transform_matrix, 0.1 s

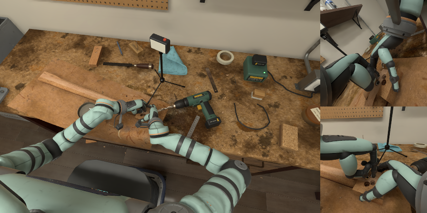R 423 -40 27, 17 69 -71, 97 -23 1, 67, tips 12 -2 105, 17 78 106, 3 78 106. L 429 -43 46, 15 -30 -94, -67 67 -33, 0, tips 18 -38 68, 14 -40 105, 5 -37 62. Base. Camera 119 -211 750, 44 12 -89, 20 -98 -4
right matrix: 0.156 0.974 0.166 0.423 0.690 -0.227 0.687 -0.040 0.707 0.007 -0.708 0.027; gripper: 0.067; thumb: 0.012 -0.002 0.105; index: 0.017 0.078 0.106; middle: 0.003 0.078 0.106
left matrix: -0.726 -0.670 0.155 0.429 -0.680 0.667 -0.305 -0.043 0.101 -0.327 -0.940 0.046; gripper: 0.000; thumb: 0.018 -0.038 0.068; index: 0.014 -0.040 0.105; middle: 0.005 -0.037 0.062
base: 0.000 0.000 0.000

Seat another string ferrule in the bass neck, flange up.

right matrix: 0.157 0.974 0.162 0.423 0.690 -0.225 0.688 -0.040 0.707 0.004 -0.708 0.027; gripper: 0.053; thumb: 0.014 0.023 0.105; index: 0.017 0.059 0.106; middle: 0.003 0.068 0.105
left matrix: -0.726 -0.670 0.154 0.431 -0.680 0.667 -0.305 -0.040 0.101 -0.326 -0.940 0.044; thumb: 0.018 -0.037 0.068
